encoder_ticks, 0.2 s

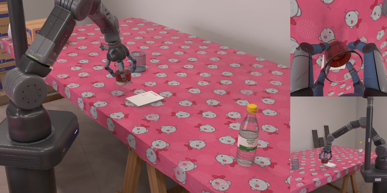R joints -45 34 34 93 146 -43 -100, 231 559 111, 17 27 -95, 95 21 23, 70, tips 0 -44 146, 44 0 146, 0 42 146, -42 0 146. Camera 593 -1126 770, -14 90 -41, 99 15 1
1537,2436,2440,3112,3710,1555,908,70,0,-44,146,44,0,146,0,42,146,-42,0,146

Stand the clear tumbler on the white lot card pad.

1600,2432,2426,3113,3718,1558,913,55,0,-25,141,14,0,137,0,13,136,-14,2,136
